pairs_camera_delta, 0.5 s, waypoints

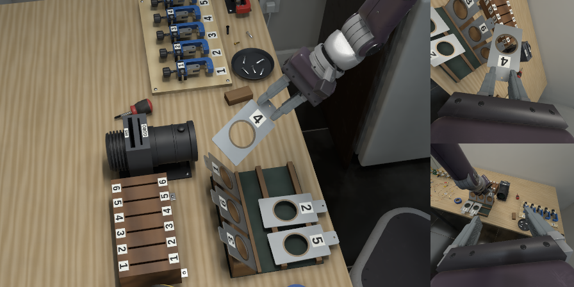R 357 -345 1128, -81 56 19, -50 -82 29, 94. L 106 -72 1151, -69 53 49, -67 -73 -15, 29. Base. Camera 1111, 1 -60 -80

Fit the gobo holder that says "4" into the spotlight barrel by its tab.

R: position x=+0 y=+0 z=+0 | L: position x=-108 y=-30 z=-25 rotation rx=+23.8 ry=-18.8 rz=-15.5 grip=-28 | base forward=+0 left=+0 turn_left=+0.0
